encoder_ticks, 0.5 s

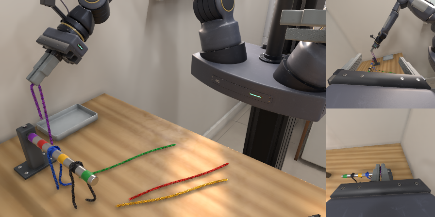R joints 2 38 1 93 40 -9 119, 692 -208 1052, 83 9 -56, 11 -99 0, 4. L joints 33 12 1 113 63 87 21, 404 202 1186, 29 -95 -7, -87 -23 -44, 110. Torso joints 569. Camera 882 381 1313, -60 -61 -52, -71 70 0
2069,2481,2064,3101,2499,1946,3405,4,2420,2185,2060,3334,2770,3036,2283,110,569

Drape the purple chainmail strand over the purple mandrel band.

2047,2586,2029,2946,2532,1987,3388,0,2419,2185,2060,3335,2770,3036,2283,110,569
